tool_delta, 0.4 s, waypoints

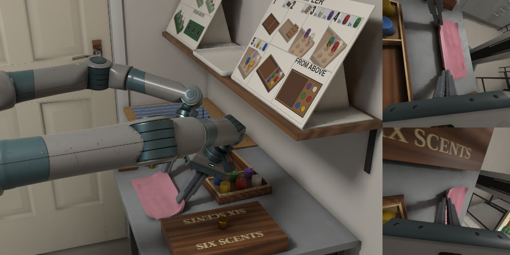R -35 722 1158, -53 85 1, -82 -50 -26, 5. L -91 719 1337, -34 81 -47, -83 -50 -26, 2. Base. Camera 751, 0 39 92, 100 1 0

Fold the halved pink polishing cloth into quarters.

R500500500500500500517 L500501501500500500520 B500500500
